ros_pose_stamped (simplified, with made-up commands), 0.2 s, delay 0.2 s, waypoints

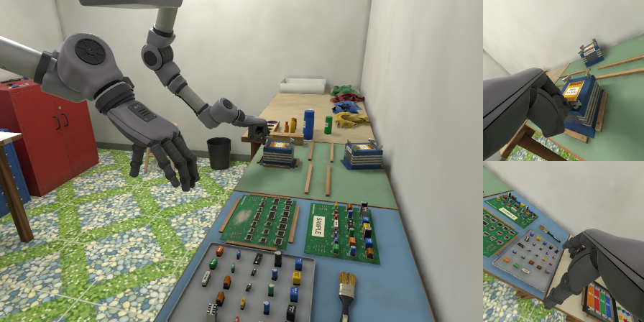R 219 -351 1068, 0 0 -100, 100 0 0, 96, tips 15 -12 123, 26 105 124, 5 106 125, -16 106 122, -40 102 103. L 254 381 873, 30 17 -94, -71 -62 -33, 0, tips 21 -43 80, 20 -42 122, 5 -44 75, -11 -40 66, -27 -37 60. Base. Camera 499 -809 1316, -25 88 -40, 96 27 -2
right_pose: {position: {x: 0.2186, y: -0.3510, z: 1.0680}, orientation: {x: 0.709, y: 0.706, z: -0.002, w: 0.001}}
right_gripper: {position: 0.0960}
right_thumb: {thumb_x: 0.0150, thumb_y: -0.0121, thumb_z: 0.1231}
right_index: {index_x: 0.0259, index_y: 0.1054, index_z: 0.1244}
right_middle: {middle_x: 0.0050, middle_y: 0.1063, middle_z: 0.1253}
right_ring: {ring_x: -0.0161, ring_y: 0.1062, ring_z: 0.1217}
right_little: {little_x: -0.0397, little_y: 0.1020, little_z: 0.1032}
left_pose: {position: {x: 0.2539, y: 0.3812, z: 0.8732}, orientation: {x: -0.894, y: 0.414, z: -0.101, w: 0.140}}
left_gripper: {position: 0.0000}
left_thumb: {thumb_x: 0.0211, thumb_y: -0.0435, thumb_z: 0.0804}
left_index: {index_x: 0.0200, index_y: -0.0418, index_z: 0.1225}
left_middle: {middle_x: 0.0050, middle_y: -0.0437, middle_z: 0.0746}
left_ring: {ring_x: -0.0113, ring_y: -0.0402, ring_z: 0.0664}
left_little: {little_x: -0.0270, little_y: -0.0373, little_z: 0.0596}
base: {forward: 0.0000, left: 0.0000, turn_left: 0.000}

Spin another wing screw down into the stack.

right_pose: {position: {x: 0.2190, y: -0.3500, z: 1.0682}, orientation: {x: 0.709, y: 0.705, z: -0.003, w: 0.001}}
right_thumb: {thumb_x: 0.0150, thumb_y: -0.0120, thumb_z: 0.1231}
left_pose: {position: {x: 0.2724, y: 0.3707, z: 0.8732}, orientation: {x: -0.892, y: 0.416, z: -0.099, w: 0.146}}
left_thumb: {thumb_x: 0.0211, thumb_y: -0.0437, thumb_z: 0.0799}
left_index: {index_x: 0.0201, index_y: -0.0477, index_z: 0.1252}
left_middle: {middle_x: 0.0050, middle_y: -0.0437, middle_z: 0.0745}
left_ring: {ring_x: -0.0111, ring_y: -0.0395, ring_z: 0.0668}
left_little: {little_x: -0.0269, little_y: -0.0374, little_z: 0.0600}
base: {forward: 0.0004, left: -0.0001, turn_left: 0.000}
